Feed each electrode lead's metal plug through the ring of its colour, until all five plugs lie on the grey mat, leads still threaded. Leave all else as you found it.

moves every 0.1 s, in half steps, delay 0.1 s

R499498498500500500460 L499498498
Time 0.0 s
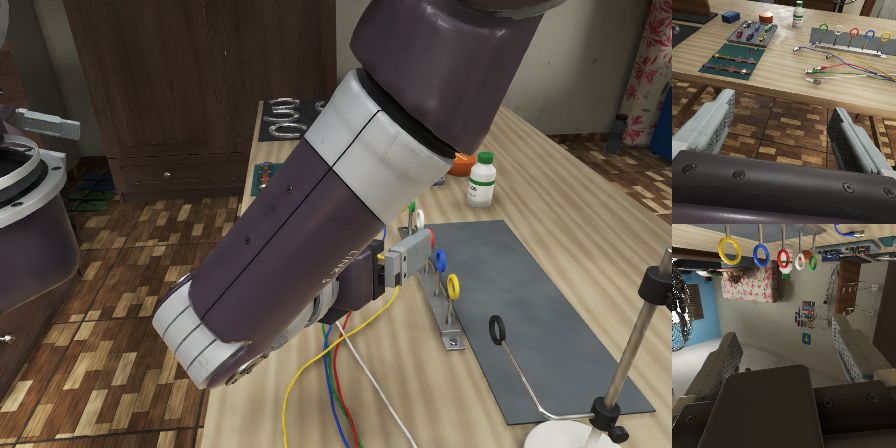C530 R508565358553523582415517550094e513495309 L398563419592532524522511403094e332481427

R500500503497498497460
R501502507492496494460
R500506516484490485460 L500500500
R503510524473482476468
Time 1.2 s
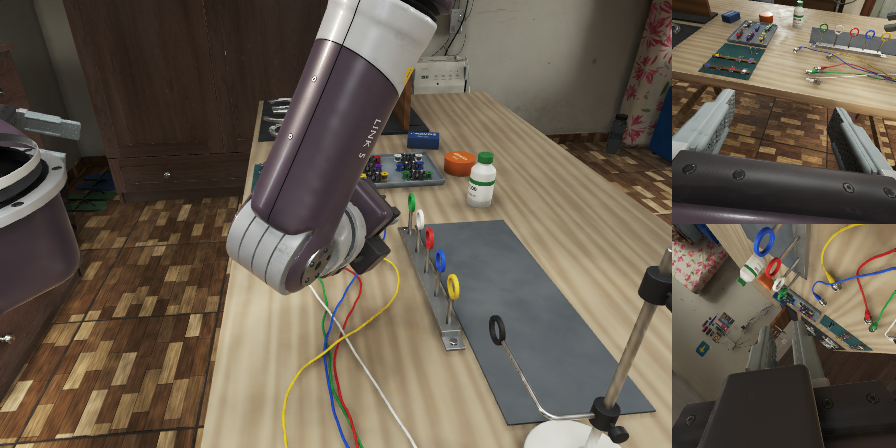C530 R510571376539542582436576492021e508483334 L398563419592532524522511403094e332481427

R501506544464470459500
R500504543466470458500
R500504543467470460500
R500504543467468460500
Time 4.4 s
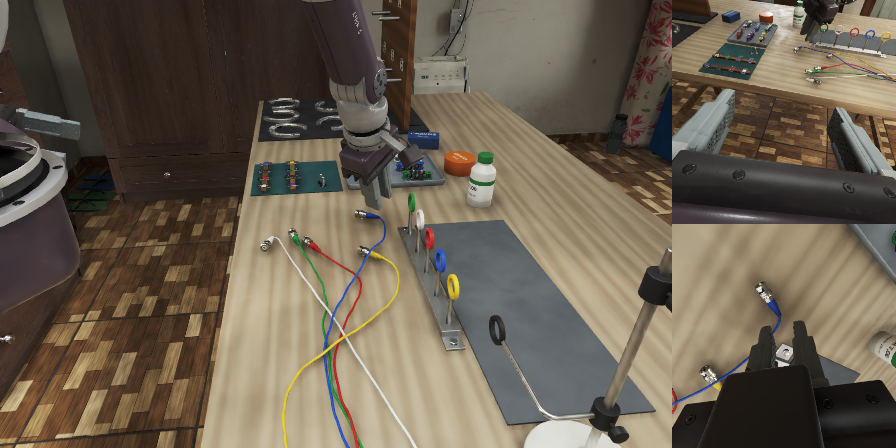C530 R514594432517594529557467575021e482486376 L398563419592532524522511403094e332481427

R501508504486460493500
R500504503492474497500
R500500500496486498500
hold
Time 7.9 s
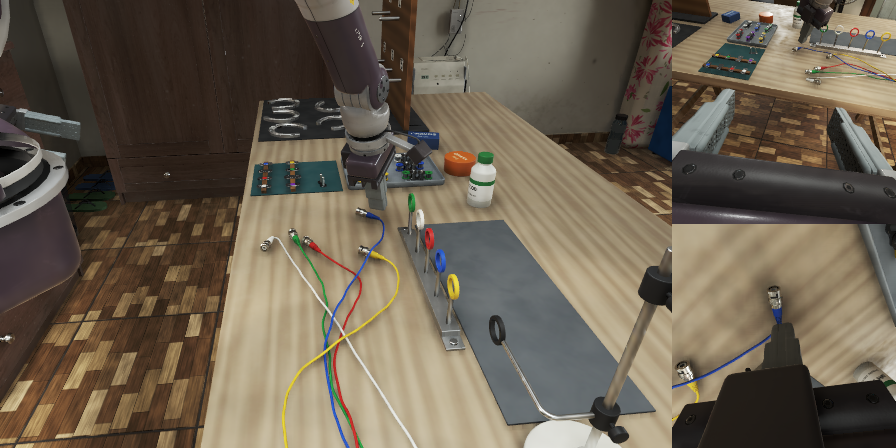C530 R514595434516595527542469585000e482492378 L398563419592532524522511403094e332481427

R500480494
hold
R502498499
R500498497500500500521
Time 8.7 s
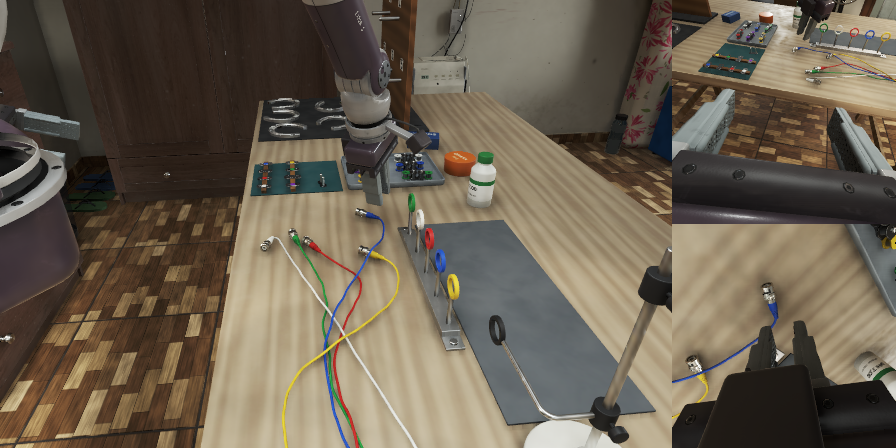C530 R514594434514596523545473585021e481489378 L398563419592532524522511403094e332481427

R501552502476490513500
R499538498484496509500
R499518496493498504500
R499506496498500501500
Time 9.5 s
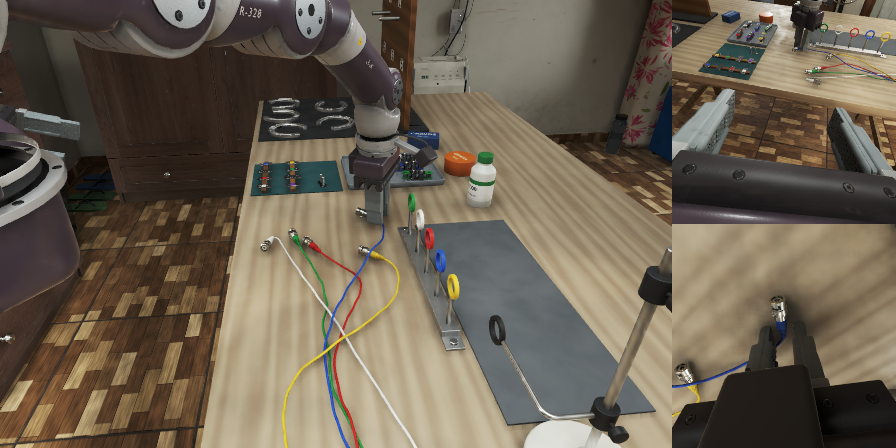C530 R514604435505600507541491591021e482512379 L398563419592532524522511403094e332481427

R499502498
R497504497
R497504497
hold
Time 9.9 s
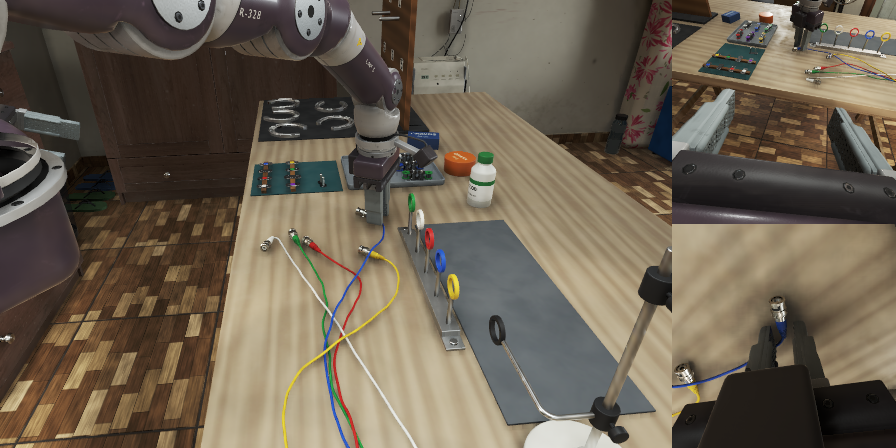C530 R514604435505600507541491591021e482512379 L398563419592532524522511403094e332481427

hold
R496498498
R496494498500500503500
R494496500
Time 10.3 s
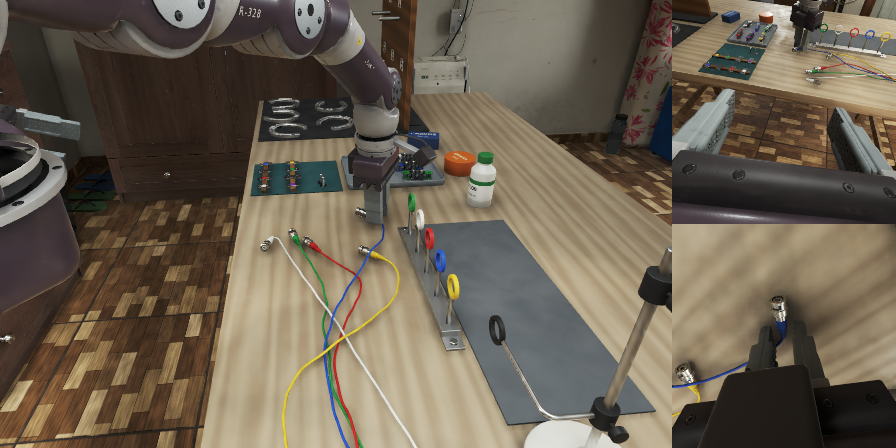C530 R514604435505600507541492591021e482512379 L398563419592532524522511403094e332481427

R494498500
R496502498500500500500
R500502497
R505502496
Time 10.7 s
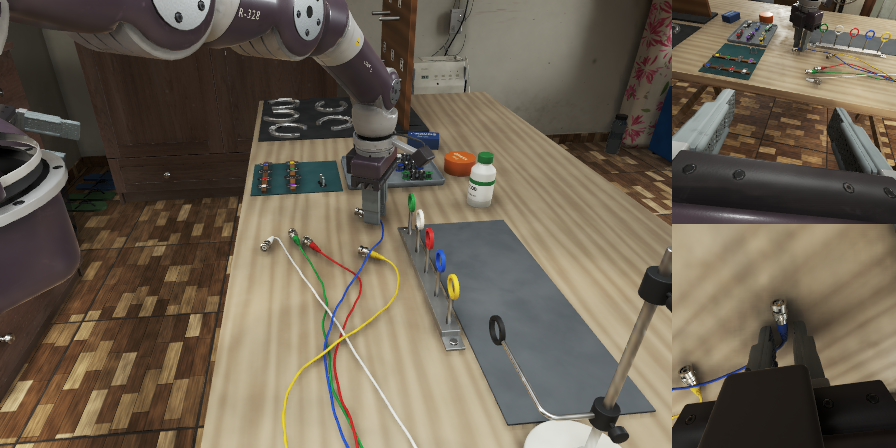C530 R513604435504600507541492591021e481513379 L398563419592532524522511403094e332481427

R508500493500502500500
R508500493
hold
hold
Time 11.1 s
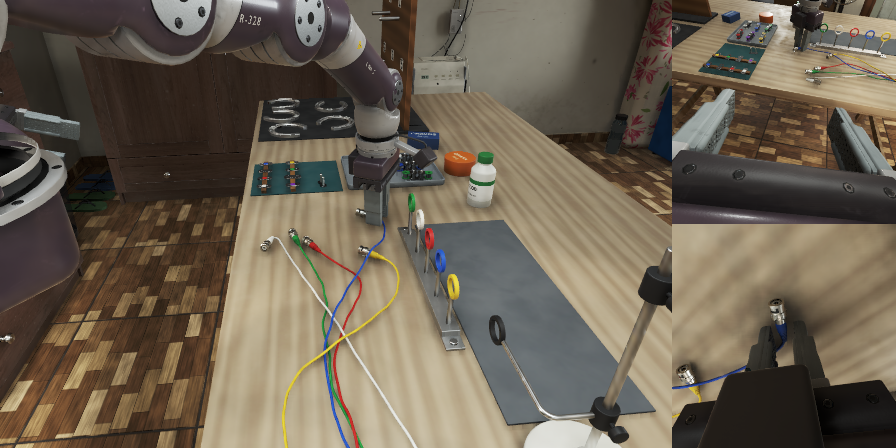C530 R514604435504600506542493590021e482514379 L398563419592532524522511403094e332481427

hold
R502500496502500499479
hold
R502498499
hold
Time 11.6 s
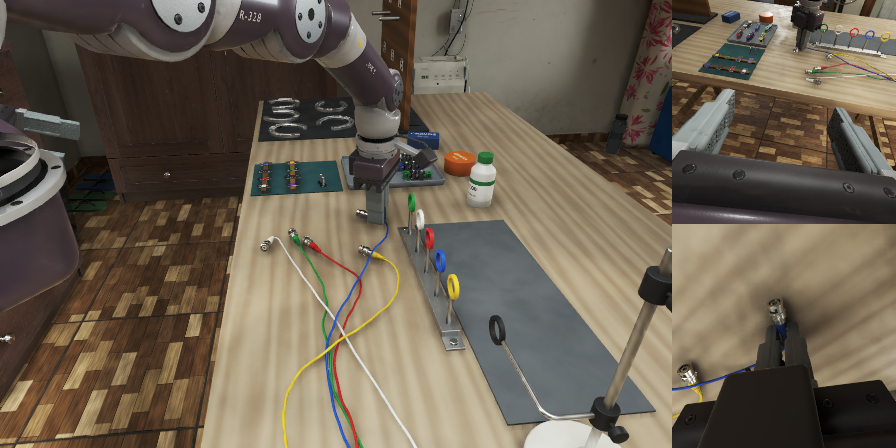C530 R514604435504600507542492590008e482513379 L398563419592532524522511403094e332481427

hold
hold
hold
hold
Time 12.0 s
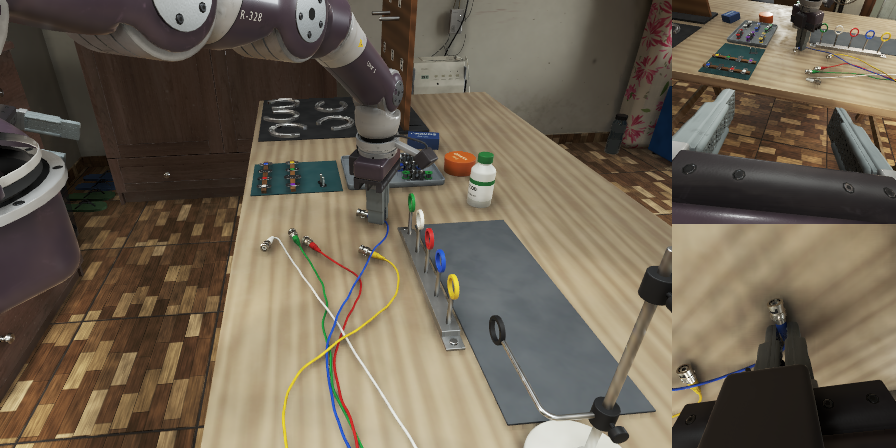C530 R514604435504600507542492590008e482513379 L398563419592532524522511403094e332481427

hold
hold
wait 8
R502488499504504499500
R502472499510510496500
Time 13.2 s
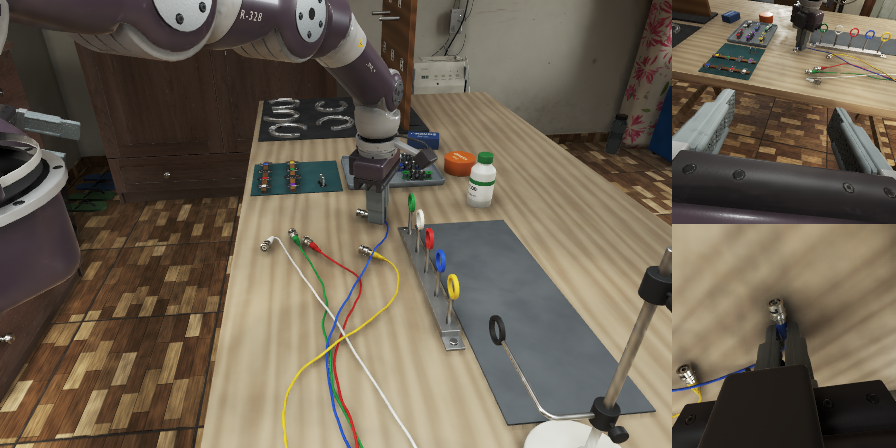C530 R514604435504600507543492590008e482513379 L398563419592532524522511403094e332481427

R500446497519520491500
R499426496526528490500
R497422487529538493500
R497432476526546499500
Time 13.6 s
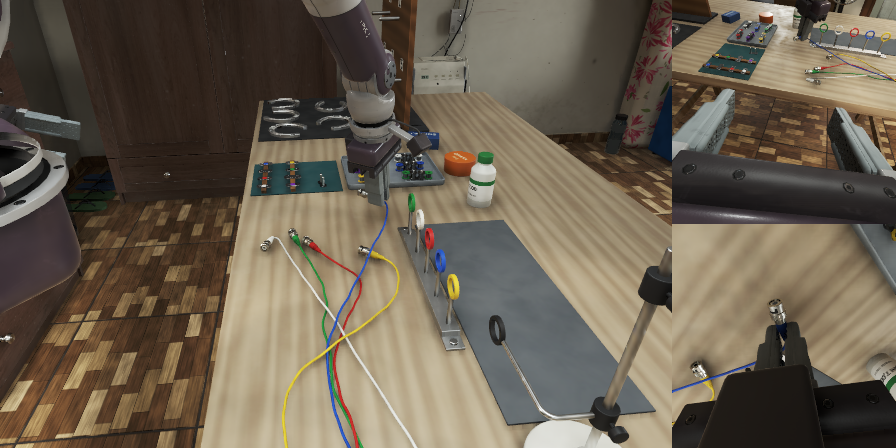C530 R514593435512597522556475579008e482493378 L398563419592532524522511403094e332481427

R498454462518552505500
R497478452509556513500
R498494449505556517500
R496500447502556517500
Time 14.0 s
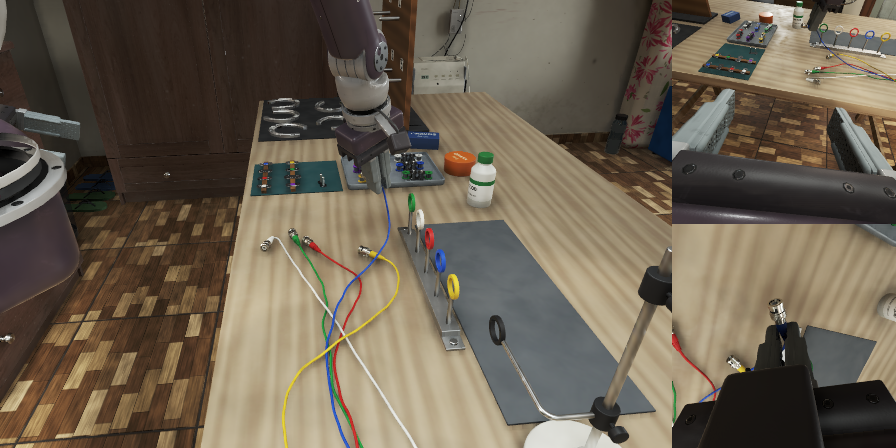C530 R514585426517595527583471548008e481477374 L398563419592532524522511403094e332481427

R497500445502556517500
R497500445502556517500
R497500445502556517500
R498500446500556516500
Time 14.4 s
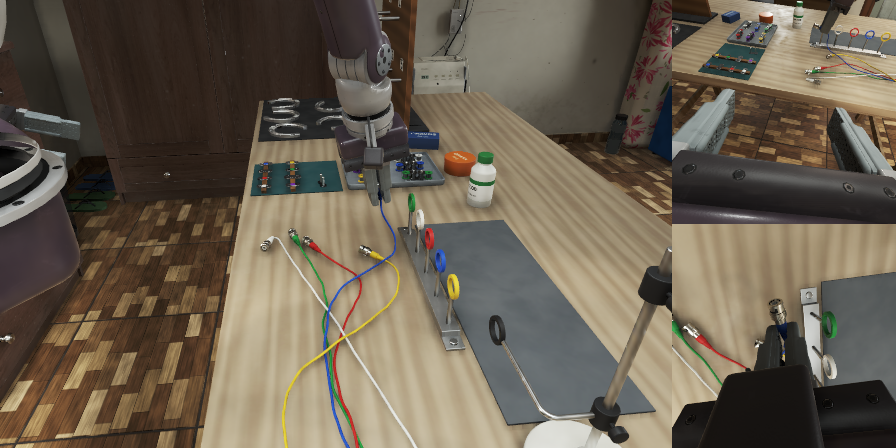C530 R513585416515596523598482510008e482473370 L398563419592532524522511403094e332481427

R498500446500556516500
R495502446499556514500
R496500447499556514500
R496500447499556514500
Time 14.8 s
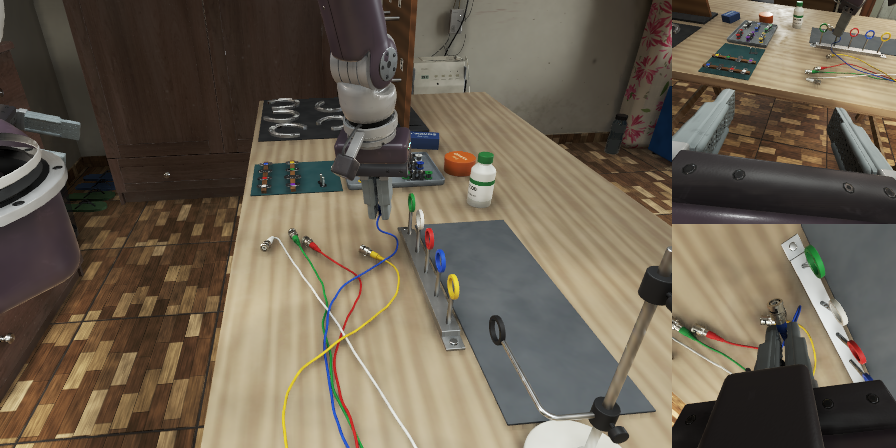C530 R512585404513598517595493469008e484470367 L398563419592532524522511403094e332481427

R496500447499558511500
R496500447499558511500
R495500449499556511500
R496500447498556510500
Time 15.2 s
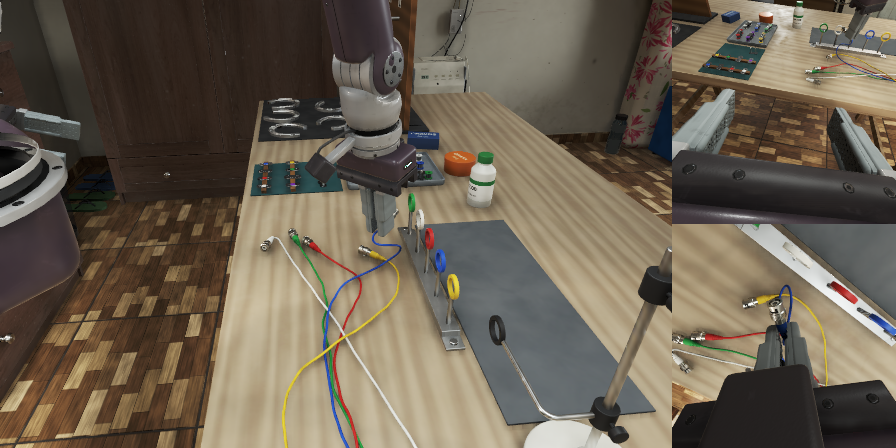C530 R512585394510599512574501433008e486467363 L398563419592532524522511403094e332481427

R498500449498558510500
R498500449498558510500
R499500450498556510500
R503502452494554511500
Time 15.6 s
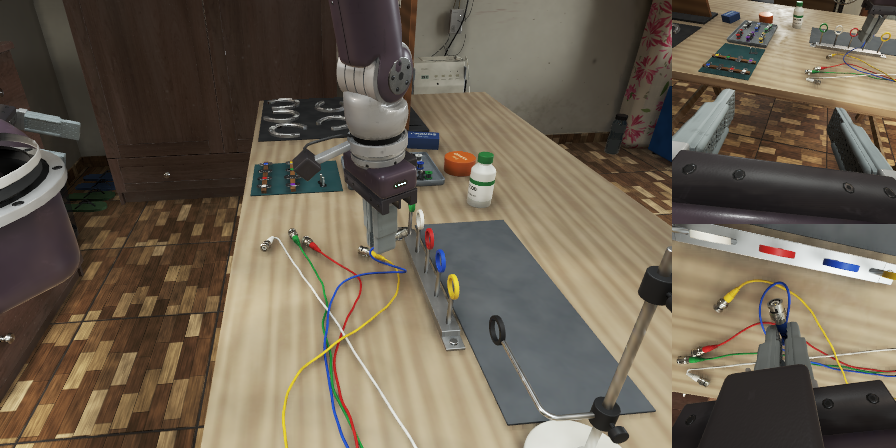C530 R511586383507599508540504408008e488465359 L398563419592532524522511403094e332481427

R515504463485546516500
R530508474480532520500
R531508486482516519500
R523506496488506513500
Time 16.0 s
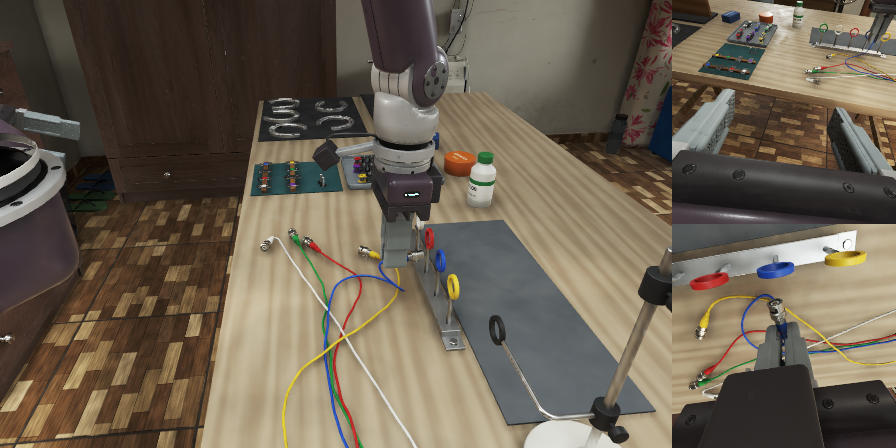C530 R515587376495600496511497401008e493468357 L398563419592532524522511403094e332481427

R511502498494502505500
R503500497498500501500
hold
hold
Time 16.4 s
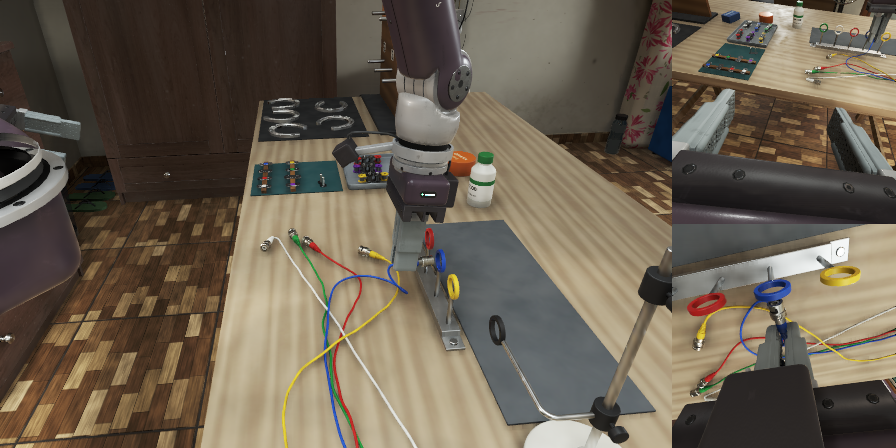C530 R517588376491599492510493401008e496472357 L398563419592532524522511403094e332481427

R504498502498506501500
R510500502498510501500
R518504503506506492500
R525506502517500480500
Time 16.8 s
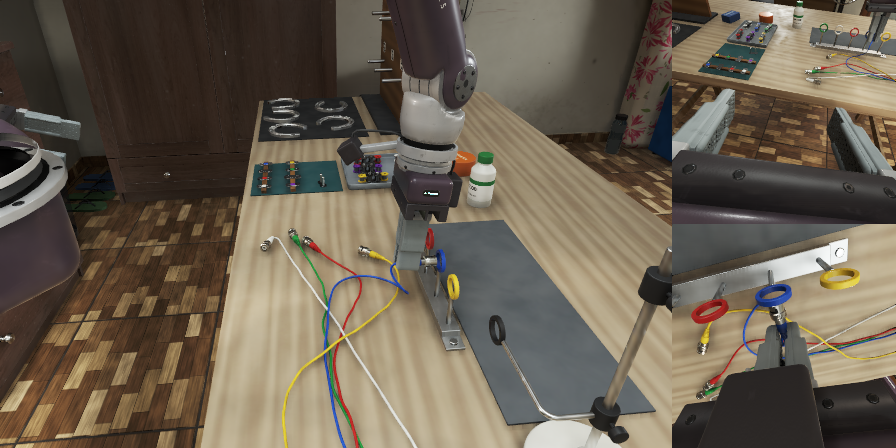C530 R519588377490599492505493400008e497473357 L398563419592532524522511403094e332481427

R527506500523498472500
R526506499522498473500
R518504500511500488500
R508500501498500504500
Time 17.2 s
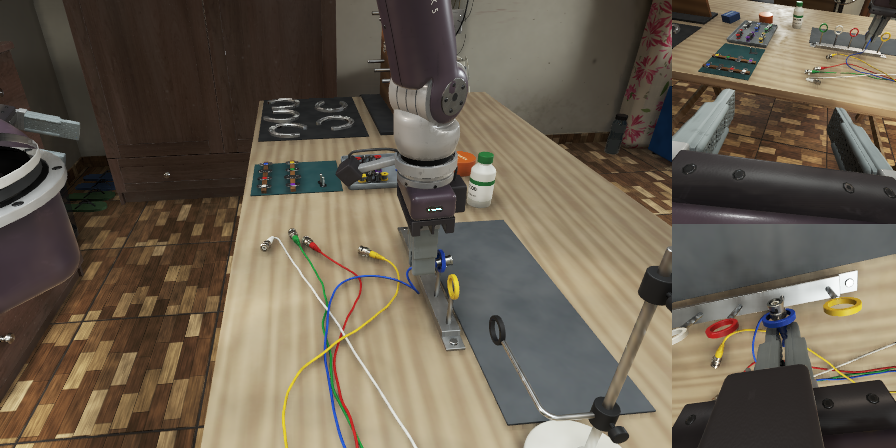C530 R524590377507600506506505400008e497471355 L398563419592532524522511403094e332481427

R502496499485502519500
R497494497478502527500
R496494495480502523500
R497496497488502516500
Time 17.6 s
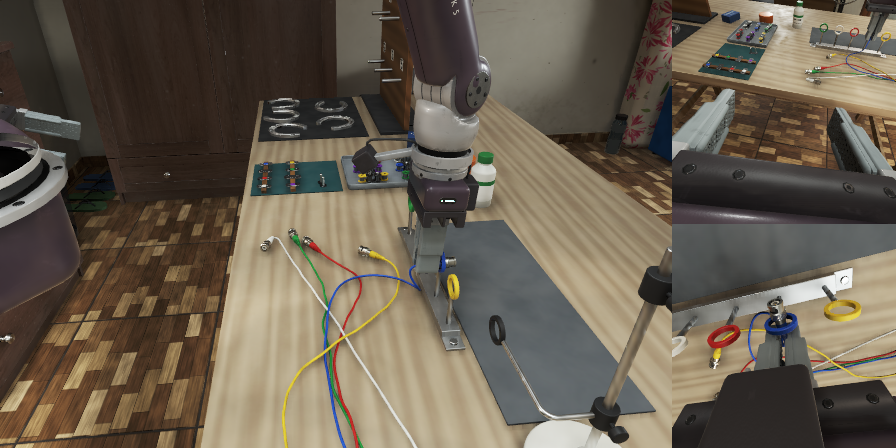C530 R525590377494600495505496400008e499474355 L398563419592532524522511403094e332481427

R497498497494500508500
R499500498497500503500
hold
hold
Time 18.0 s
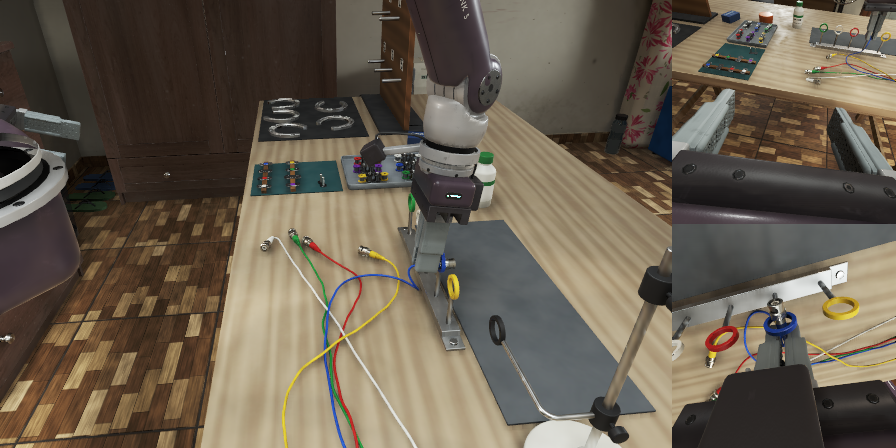C530 R525589377488599490505491401008e500477357 L398563419592532524522511403094e332481427

R499498498500500500529
hold
hold
hold
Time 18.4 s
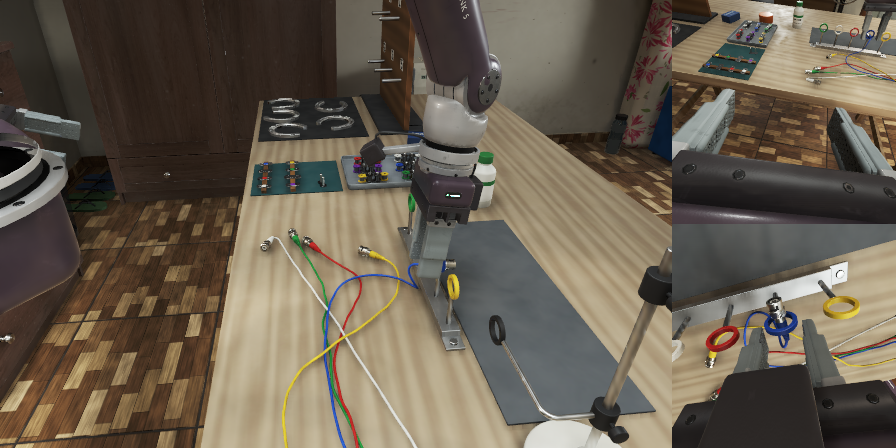C530 R524589377488599490505491401037e500477357 L398563419592532524522511403094e332481427

R502498499502500499500
R506498498506500495500
R511498498511500488500
R524498500517498477500
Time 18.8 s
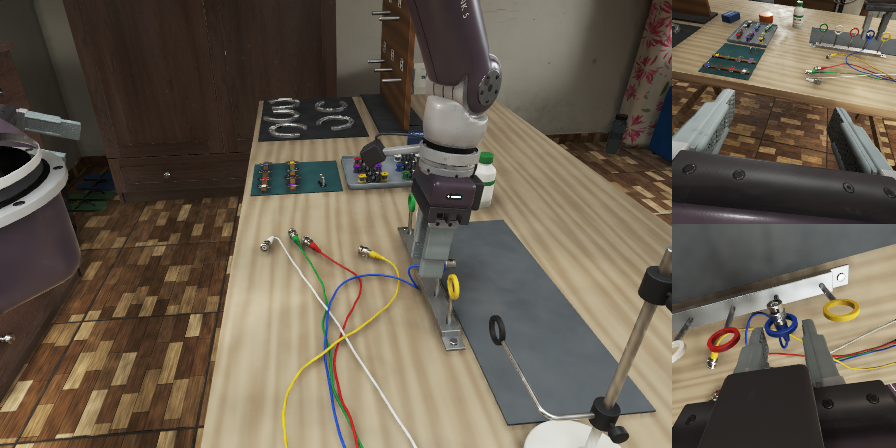C530 R525589377491599493505493400037e500477356 L398563419592532524522511403094e332481427

R534498502525496468500
R538498501528496462500
R537498500528498462500
R531498499520498472500
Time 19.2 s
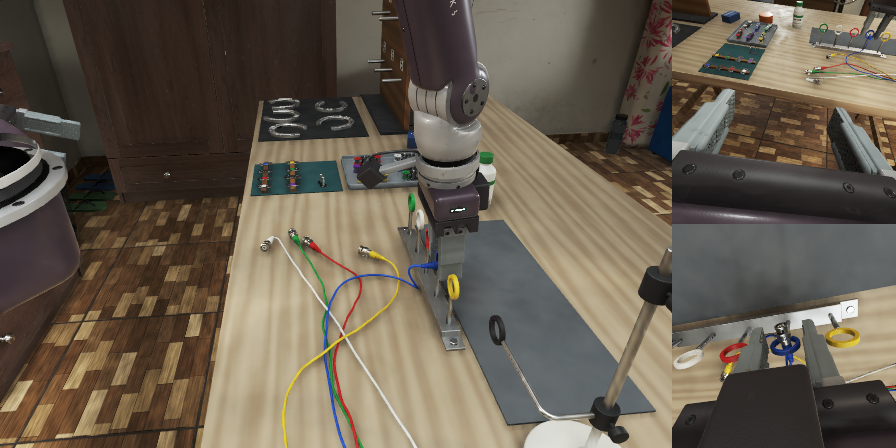C530 R532589378514598510507509401037e499472353 L398563419592532524522511403094e332481427

R520498498513498481500
R509498498506500489500
hold
R500498497
